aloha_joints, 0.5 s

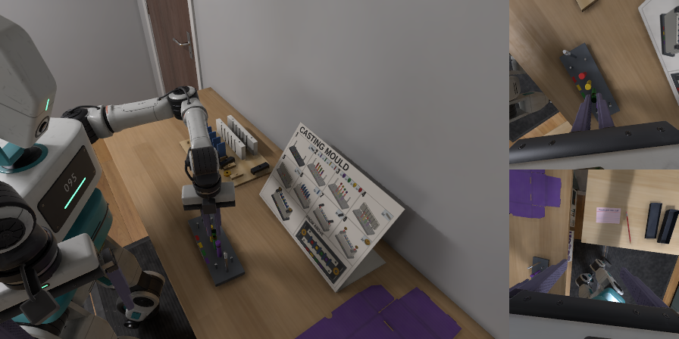R joints 144 62 -101 109 -52 115 -71, 320 -300 314, 0 0 -100, -82 -57 0, 128. L joints 98 20 -90 92 -83 93 -8, 454 49 103, 0 0 -100, 99 17 0, 13. Torso joints 330. Base. Camera 599 -490 822, -4 74 -67, 100 6 0
[1.707, 0.347, -1.566, 1.610, -1.442, 1.619, -0.133, 0.10, 2.508, 1.080, -1.762, 1.910, -0.913, 2.012, -1.242, 1.00, 0.330, 0.000, 0.000, 0.000]

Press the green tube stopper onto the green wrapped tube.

[1.674, 0.355, -1.587, 1.623, -1.473, 1.588, -0.131, 0.00, 2.507, 1.079, -1.762, 1.909, -0.914, 2.011, -1.243, 1.00, 0.330, 0.000, 0.000, 0.000]
